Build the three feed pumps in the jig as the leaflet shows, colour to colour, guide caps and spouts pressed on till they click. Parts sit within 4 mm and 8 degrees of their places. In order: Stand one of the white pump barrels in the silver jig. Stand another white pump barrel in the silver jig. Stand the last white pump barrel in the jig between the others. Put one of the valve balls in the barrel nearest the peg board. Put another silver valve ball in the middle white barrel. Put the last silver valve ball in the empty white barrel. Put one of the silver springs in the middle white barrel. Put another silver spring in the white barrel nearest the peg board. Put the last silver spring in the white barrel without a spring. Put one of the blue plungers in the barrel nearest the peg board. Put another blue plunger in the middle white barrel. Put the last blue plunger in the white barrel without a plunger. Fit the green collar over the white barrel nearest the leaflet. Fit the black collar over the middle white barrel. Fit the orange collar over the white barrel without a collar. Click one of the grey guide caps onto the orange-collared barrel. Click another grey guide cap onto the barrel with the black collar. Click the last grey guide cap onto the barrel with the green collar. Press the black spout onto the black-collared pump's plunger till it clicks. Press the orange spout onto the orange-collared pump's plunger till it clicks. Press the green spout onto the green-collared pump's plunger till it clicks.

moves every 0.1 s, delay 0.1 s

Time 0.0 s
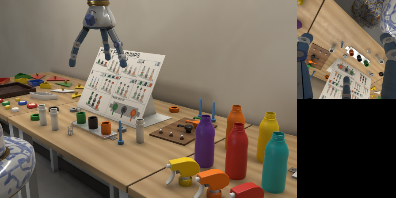C515 R467532473500600500420500559142t500418647i571541647m429541647e388470453

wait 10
R500498500
R500493500e500493500
R500487500e500486500
R500481500e500480500
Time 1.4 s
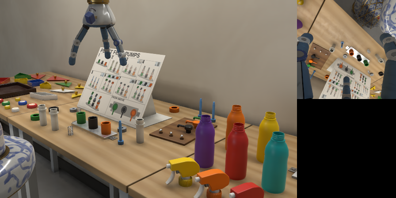C515 R467530473500600500420500559142t500418647i571541647m429541647e388469453

R500476500e500479500
R500472500e500478500
R500475500e500478500
R500478500e500478500
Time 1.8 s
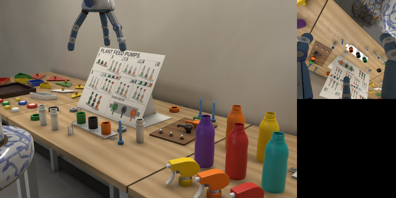C515 R467521473500600500420500559142t500418647i571541647m429541647e388460453

R500479500e500478500
R500479500e500479500
R500479500e500479500
R500479500e500479500
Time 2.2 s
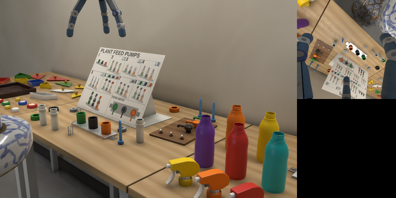C515 R467511473500600500420500559142t500418647i571541647m429541647e388451453

R500478500e500479500
R500479500e500479500
R500479500e500478500
R500479500e500478500
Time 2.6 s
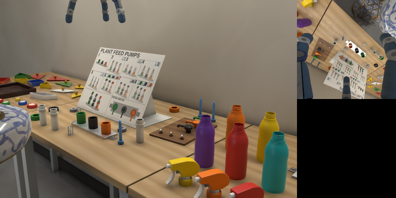C515 R467502473500600500420500559142t500418647i571541647m429541647e388442453

R500479500e500478500
R500483500e500479500
R500490500e500484500
R500496500
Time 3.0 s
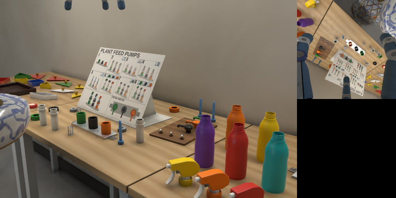C515 R467494473500600500420500559142t500418647i571541647m429541647e388433453

hold
hold
hold
R503513505500501500500t500501500i499500500m501500500
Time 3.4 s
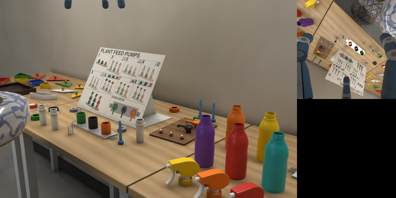C515 R467494473500600500420500559142t500418647i571541647m429541647e388431453

R505527511500503500500t500507500i494497500m506497500
R508540517500505500500t500512500i490494500m510494500
R508548519500507500500t500511500i491494500m509494500
R509553519500509500500t500509499i491495499m509495499
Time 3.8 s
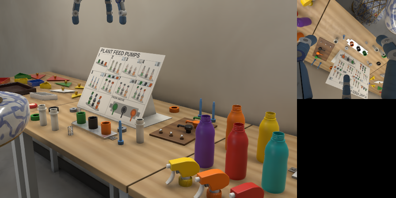C515 R469507478499600500423500563129t500428647i563536647m437536647e391431457

R509553520500510499500t500506500i491495500m509495500
R509553520501511499500t500505500i490495500m510495500
R509553521501511499500t500505500i490494500m510494500
R510553521501511499500t500507500i490494500m510494500
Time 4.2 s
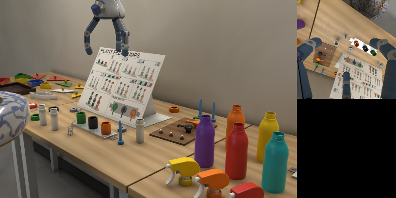C515 R473529486499600500433500574106t500436647i551530647m449530647e399434468

R510552521500511500500t500508500i490494500m510494500
R509552522500511500500t500508500i490494498m510494498
R510552523501511499500t500508500i490494494m510494494e525524534
R509553522501510499500t500508500i490494490m510494490e524526532
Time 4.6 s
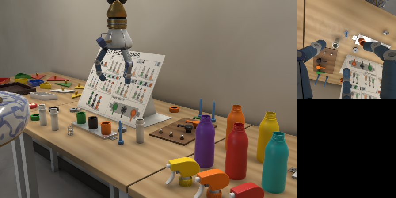C515 R477551495499600499445500584080t500446647i539523646m461523646e410442482

R508551519501508499500t500508500i489494488m511494488e524527528
R506544513501506499500t500511495i496498494m504498494
R504533508501504499500t500512491i497498496m503498496
R501518503t500512488
